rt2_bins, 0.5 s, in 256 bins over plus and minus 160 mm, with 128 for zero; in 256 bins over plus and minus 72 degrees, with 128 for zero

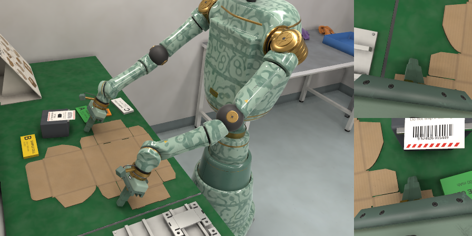R 637 -244 15, 50 0 -86, 0 -100 0, 0. L 645 229 15, 51 0 -86, -3 -100 -2, 0. Base. Camera 895 988 880, -43 -73 -54, -88 46 7

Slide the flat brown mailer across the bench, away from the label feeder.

0 112 128 128 128 129 129 254 110 128 125 128 128 129 255 128 128 128
